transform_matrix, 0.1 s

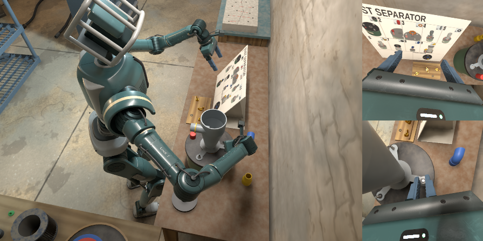R 455 -287 185, 7 58 -81, 99 -12 0, 14. L 557 119 319, 42 -31 -85, -60 -80 0, 100. Base. Camera 37 -843 1198, 19 59 -78, 95 -33 -1
right matrix: 0.101 0.993 0.068 0.455 0.805 -0.121 0.581 -0.287 0.585 -0.004 -0.811 0.185; gripper: 0.014
left matrix: 0.681 -0.600 0.421 0.557 -0.511 -0.800 -0.314 0.119 0.525 -0.002 -0.851 0.319; gripper: 0.100
base: 0.000 0.000 0.000

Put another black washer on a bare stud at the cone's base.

right matrix: 0.101 0.993 0.068 0.455 0.805 -0.122 0.581 -0.286 0.585 -0.004 -0.811 0.182; gripper: 0.012
left matrix: 0.681 -0.600 0.421 0.557 -0.511 -0.800 -0.314 0.120 0.525 -0.002 -0.851 0.319
